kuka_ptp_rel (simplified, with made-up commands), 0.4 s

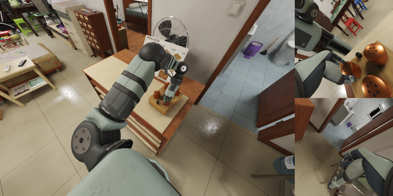R joints 157 1 -82 118 -66 -21 -30, 345 -460 287, 1 0 -100, 100 -4 1, 81, tips 13 -10 103, 18 89 104, 3 90 105, -11 90 102. L joints 120 6 -8 69 -65 -84 -117, 465 214 124, 1 -1 -100, 98 19 0, 29, tips 13 -9 105, 12 -65 105, 5 -37 56, -8 -35 50. Torso joints 710. Base. Head 43 52. Camera 110 50 617, 45 42 -79, 68 -73 0

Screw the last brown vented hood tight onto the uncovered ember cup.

R: PTP_REL {A1 -0.01, A2 0.06, A3 0.01, A4 -0.05, A5 0.00, A6 0.00, A7 -0.01}
L: PTP_REL {A1 6.68, A2 7.72, A3 0.78, A4 10.08, A5 9.88, A6 13.90, A7 15.47}
L: GRIP(37.0)
L: SET_thumb({thumb_x 0.0, thumb_y 2.3, thumb_z 0.0})
L: SET_index({index_x 0.0, index_y -4.7, index_z 0.0})
L: SET_middle({middle_x 0.0, middle_y 0.1, middle_z 4.9})
L: SET_ring({ring_x 0.0, ring_y 1.2, ring_z 4.3})
